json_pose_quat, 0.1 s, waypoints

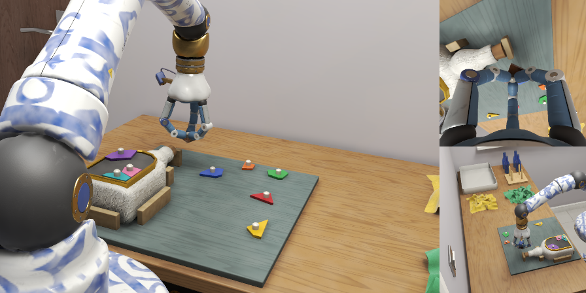R 548 321 85, 0 1 -100, 90 -44 0, 7, tips 0 -12 132, 10 6 132, -10 6 131. Base. Camera -115 -420 456, 67 65 -36, 71 -70 5
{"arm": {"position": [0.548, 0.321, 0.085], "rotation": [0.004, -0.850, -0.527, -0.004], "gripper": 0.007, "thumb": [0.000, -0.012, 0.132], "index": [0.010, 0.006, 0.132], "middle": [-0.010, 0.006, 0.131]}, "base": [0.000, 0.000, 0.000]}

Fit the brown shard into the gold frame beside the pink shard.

{"arm": {"position": [0.517, 0.310, 0.099], "rotation": [0.002, -0.723, -0.691, 0.001], "gripper": 0.000, "thumb": [0.000, -0.006, 0.128], "index": [0.003, 0.001, 0.126], "middle": [-0.002, 0.002, 0.126]}, "base": [0.001, -0.001, 0.000]}
